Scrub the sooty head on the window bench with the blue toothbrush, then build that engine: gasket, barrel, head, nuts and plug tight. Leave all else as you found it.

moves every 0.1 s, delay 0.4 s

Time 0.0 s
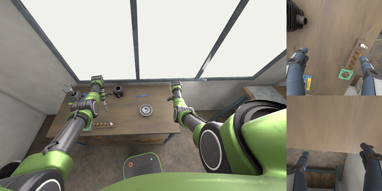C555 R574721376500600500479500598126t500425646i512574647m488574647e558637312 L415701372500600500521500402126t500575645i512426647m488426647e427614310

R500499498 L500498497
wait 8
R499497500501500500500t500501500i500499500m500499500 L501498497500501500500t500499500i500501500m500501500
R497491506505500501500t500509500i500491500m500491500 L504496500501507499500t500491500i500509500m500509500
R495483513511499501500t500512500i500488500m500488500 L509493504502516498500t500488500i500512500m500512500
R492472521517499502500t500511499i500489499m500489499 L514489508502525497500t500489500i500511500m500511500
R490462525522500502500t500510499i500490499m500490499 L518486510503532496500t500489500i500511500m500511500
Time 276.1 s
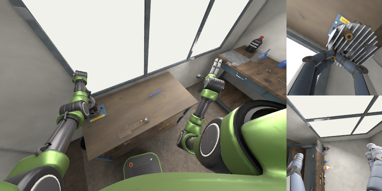C555 R622622391547500588500400500126t500413639i512586640m488585640e563653278 L373688382497599513425506434000t500510644i512492645m488495646e417616306

L501496500495567500500t500485493i500508497m500509496
L501496500496567499500
L501496500497564498500
L501495499499545499500
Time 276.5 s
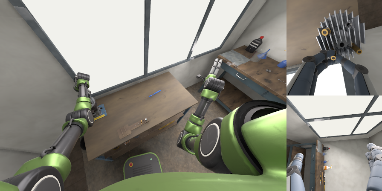C555 R622622391547500588500400500126t500413639i512586640m488585640e563653278 L374688382501600500402501519000t500511645i512493645m488496645e420626298

L501495499501523500500
hold
hold
hold
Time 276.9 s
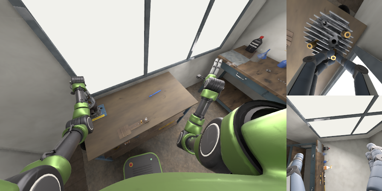C555 R622622391547500588500400500126t500413639i512586640m488585640e563653278 L374687383502600495435505576000t500511645i512493646m488496645e418631292

Lt500488495i500507497m500506497
Lt500496498i500502499m500502499
Lt500501500i500499500m500499500
Lt500502500i500498500m500498500
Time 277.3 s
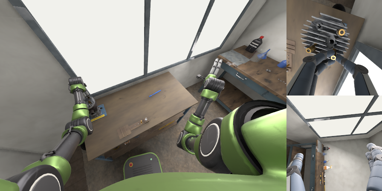C555 R622622391547500588500400500126t500413639i512586640m488585640e563653278 L374687383502600495438505578000t500511645i512492646m488496645e418631291

Lt500503500i500497500m500497500
Lt500503500i500496500m500496500
L499500499500500500500t500507499i500492500m500487500
L499500499t500506500m500485501
Lt500503501i500494501m500491501
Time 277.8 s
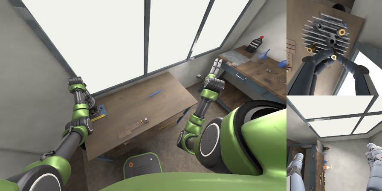C555 R622622391547500588500400500126t500413639i512586640m488585640e562653278 L373686383501600496437504578006t500515645i512490646m488493646e417631292

Lt500500501
Lm500501500
Lm500501500
L501498499
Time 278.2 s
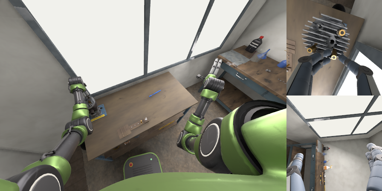C555 R622622391547500588500400500126t500413639i512586640m488585640e562653278 L373687383501600495438504578022t500521645i512483646m488480646e417631292

L500494499
L500487499
L500478499
L500471498
L500468499
L500470499
